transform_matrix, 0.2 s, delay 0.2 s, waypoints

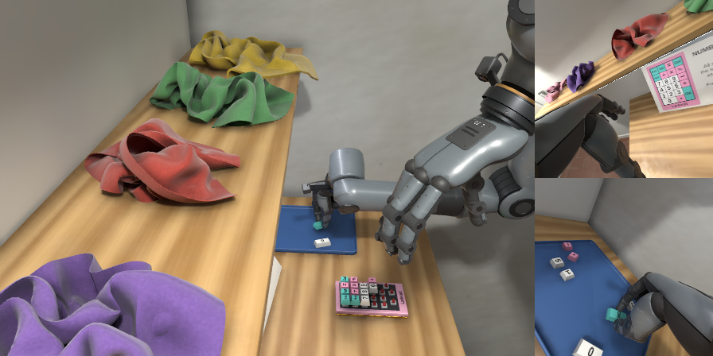R 376 -564 37, 0 0 -100, -14 -99 0, 3, tips 17 32 123, 25 59 125, 6 44 73, -13 40 64. L 500 0 393, 0 0 -100, -100 0 0, 96, tips 17 13 122, 29 -106 123, 6 -107 125, -18 -107 121. Camera 825 399 715, -27 -84 -47, -95 32 -3
right matrix: 0.991 -0.136 -0.001 0.376 -0.136 -0.991 -0.004 -0.564 0.000 0.004 -1.000 0.037; gripper: 0.003; thumb: 0.017 0.032 0.123; index: 0.025 0.059 0.125; middle: 0.006 0.044 0.073; ring: -0.013 0.040 0.064
left matrix: 0.000 -1.000 -0.001 0.500 -1.000 0.000 0.000 0.000 0.000 0.001 -1.000 0.393; gripper: 0.096; thumb: 0.017 0.013 0.122; index: 0.029 -0.106 0.123; middle: 0.006 -0.107 0.125; ring: -0.018 -0.107 0.121

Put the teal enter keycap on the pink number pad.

right matrix: 0.961 0.276 0.000 0.376 0.276 -0.961 -0.005 -0.548 -0.002 0.005 -1.000 0.047; gripper: 0.001; thumb: 0.018 0.034 0.123; index: 0.025 0.058 0.125
left matrix: 0.009 -1.000 0.000 0.500 -1.000 -0.009 0.000 0.000 0.000 0.000 -1.000 0.392
